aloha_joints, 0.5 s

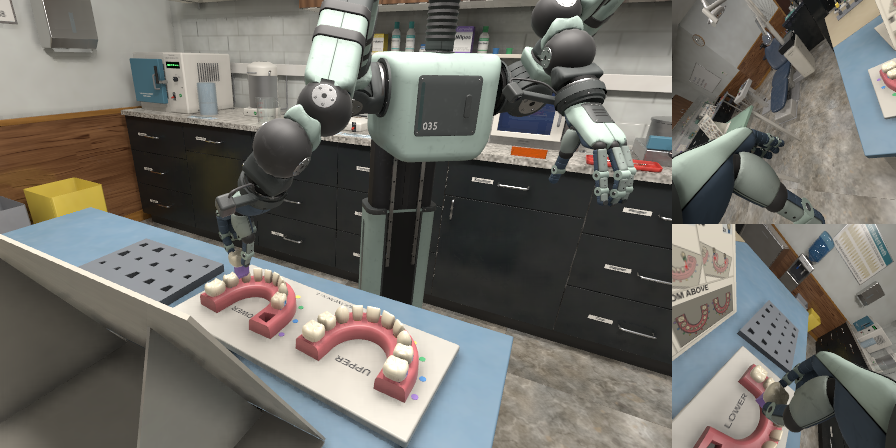R joints 131 6 -18 99 32 -51 104, 391 -445 117, 1 -1 -100, -82 -58 0, 11, tips 13 23 104, 13 56 105, 6 37 53, -9 35 47. L joints 145 10 55 118 54 -2 12, 472 46 230, 0 0 -100, -100 0 0, 81, tips 13 10 103, 18 -89 104, 3 -89 105, -11 -90 102. Torso joints 755. Base. Camera 933 -408 395, -90 19 -39, 20 98 2
[2.528, 0.180, 0.961, 2.051, 0.950, -0.036, 0.214, 1.00, 0.013, 0.010, 0.103, 0.018, -0.089, 0.104, 0.003, -0.089, 0.105, -0.011, -0.090, 0.102, 2.286, 0.111, -0.313, 1.722, 0.563, -0.883, 1.821, 0.14, 0.013, 0.023, 0.104, 0.013, 0.056, 0.105, 0.006, 0.037, 0.053, -0.009, 0.035, 0.047, 0.755, 0.000, 0.000, 0.000]

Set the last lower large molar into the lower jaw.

[2.529, 0.181, 0.962, 2.052, 0.950, -0.036, 0.216, 1.00, 0.013, 0.010, 0.103, 0.018, -0.089, 0.104, 0.003, -0.089, 0.105, -0.011, -0.090, 0.102, 2.176, 0.019, -0.239, 1.633, 0.540, -0.831, 1.777, 0.00, 0.014, 0.036, 0.100, 0.015, 0.044, 0.102, 0.006, 0.037, 0.054, -0.009, 0.035, 0.048, 0.755, 0.000, 0.000, 0.000]
